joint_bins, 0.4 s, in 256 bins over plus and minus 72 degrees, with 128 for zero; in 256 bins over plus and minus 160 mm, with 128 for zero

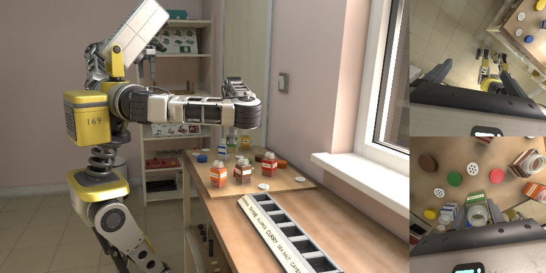R joints 86 48 -77 109 -89 100 -75, 419 -191 136, 0 0 -100, -70 -71 0, 44. L joints 158 60 -113 114 -45 110 -124, 280 259 360, 0 0 -100, 0 -100 0, 110. Torso joints 409. Base. Camera -340 -1083 452, 56 79 -25, 82 -58 0

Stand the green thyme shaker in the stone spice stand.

136 147 132 135 139 136 135 78 128 128 128 128 128 128 128 255 128 128 128 128
